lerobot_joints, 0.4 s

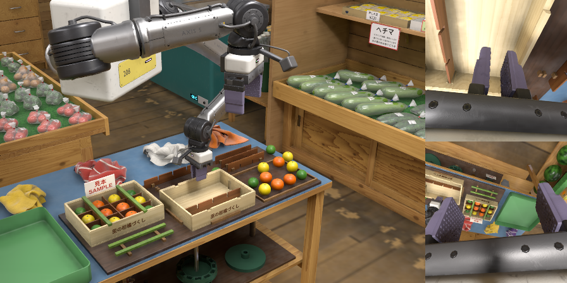R joints 117 51 -103 93 107 -97 42, 537 -313 608, 0 0 -100, 0 -100 0, 94. L joints 47 40 -115 124 30 -73 -18, 207 155 109, 0 0 -100, -86 50 0, 17. Torso joints 564. Base. Camera 901 -1306 1019, -36 82 -44, 92 40 0
{"right_j1.pos": 116.9, "right_j2.pos": 50.7, "right_j3.pos": -103.3, "right_j4.pos": 93.2, "right_j5.pos": 107.2, "right_j6.pos": -96.8, "right_j7.pos": 41.6, "right_grip.pos": 100, "left_j1.pos": 46.9, "left_j2.pos": 40.2, "left_j3.pos": -114.9, "left_j4.pos": 123.8, "left_j5.pos": 30.1, "left_j6.pos": -72.9, "left_j7.pos": -18.5, "left_grip.pos": 18, "t1.pos": 564.0, "forward.pos": 0.0, "left.pos": 0.0, "turn_left.pos": 0.0}

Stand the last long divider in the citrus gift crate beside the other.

{"right_j1.pos": 116.9, "right_j2.pos": 50.6, "right_j3.pos": -103.3, "right_j4.pos": 93.2, "right_j5.pos": 107.2, "right_j6.pos": -96.8, "right_j7.pos": 41.6, "right_grip.pos": 100, "left_j1.pos": 36.5, "left_j2.pos": 49.4, "left_j3.pos": -121.3, "left_j4.pos": 128.8, "left_j5.pos": 11.8, "left_j6.pos": -71.5, "left_j7.pos": -13.8, "left_grip.pos": 28, "t1.pos": 564.0, "forward.pos": 0.0, "left.pos": -0.2, "turn_left.pos": 0.0}
